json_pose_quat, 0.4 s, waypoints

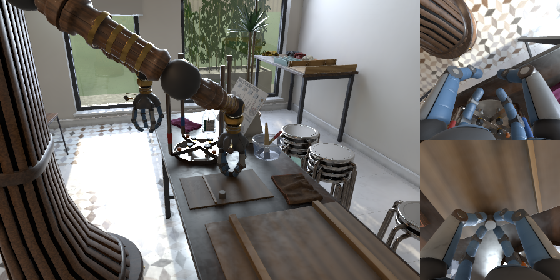R 701 -103 33, 0 0 -100, -36 93 0, 30, tips 0 -24 179, 26 0 179, 0 25 180, -25 0 180. L 392 292 109, 0 0 -100, -26 96 0, 51, tips 0 36 179, 36 0 178, 1 -36 179, -36 0 179. Base. Camera 301 -1199 685, 24 88 -40, 96 -26 1
{"right": {"position": [0.701, -0.103, 0.033], "rotation": [0.001, 0.184, -0.983, 0.000], "gripper": 0.030, "thumb": [0.000, -0.024, 0.179], "index": [0.026, 0.000, 0.179], "middle": [0.000, 0.025, 0.180], "ring": [-0.025, 0.000, 0.180]}, "left": {"position": [0.392, 0.292, 0.109], "rotation": [0.001, -0.133, 0.991, -0.001], "gripper": 0.051, "thumb": [0.000, 0.036, 0.179], "index": [0.036, 0.000, 0.178], "middle": [0.001, -0.036, 0.179], "ring": [-0.036, 0.000, 0.179]}, "base": [0.000, 0.000, 0.000]}

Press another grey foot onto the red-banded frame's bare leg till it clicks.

{"right": {"position": [0.702, -0.102, 0.032], "rotation": [0.001, 0.180, -0.984, 0.004], "gripper": 0.008, "thumb": [0.000, -0.011, 0.174], "index": [0.009, 0.000, 0.172], "middle": [0.000, 0.009, 0.172], "ring": [-0.008, 0.000, 0.172]}, "left": {"position": [0.393, 0.292, 0.110], "middle": [0.001, -0.036, 0.178]}}
